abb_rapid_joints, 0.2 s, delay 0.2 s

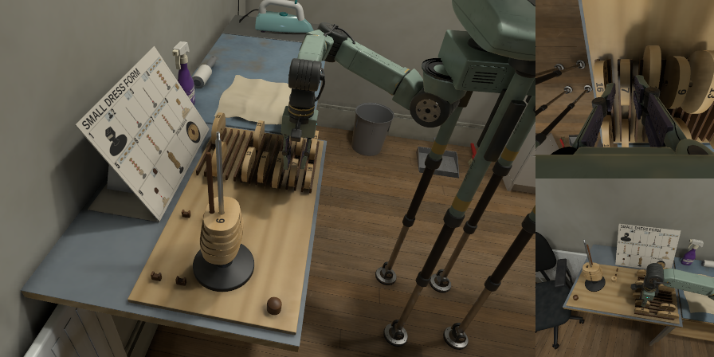R joints 33 103 -75 114 -72 96 0, 611 197 84, 0 3 -100, 99 -11 0, 30. Torso joints 602. Base. Camera 643 1059 756, 3 -76 -65, -100 -8 4
MoveAbsJ [32.7,103.0,-75.3,113.6,-72.1,96.2,0.1], vmax, fine, tool0;
g_MoveTo 29.6;
Set_torso [601.6];
Set_base [0.0,0.0,0.0];

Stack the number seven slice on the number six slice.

MoveAbsJ [32.8,102.4,-76.2,114.2,-73.1,95.4,0.3], vmax, fine, tool0;
